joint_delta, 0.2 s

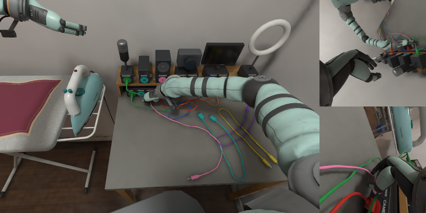R joints 63 47 -78 76 87 -27 -34, 589 -157 17, 37 -10 -92, 29 96 1, 0, tips 14 30 91, 16 45 92, 6 37 56. L joints 84 32 -32 47 147 -100 -101, 637 47 380, 53 -66 -53, 78 63 0, 20, tips 13 -23 105, 18 -55 105, 4 -56 105. Torso joints 266. Base. Head -19 46. Camera 122 -27 606, 57 -22 -79, -32 -95 3

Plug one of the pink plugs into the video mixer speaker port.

R503497499495491497524501t501503499i501497499m500500500 L500500500499500500500501t500500500i500500500
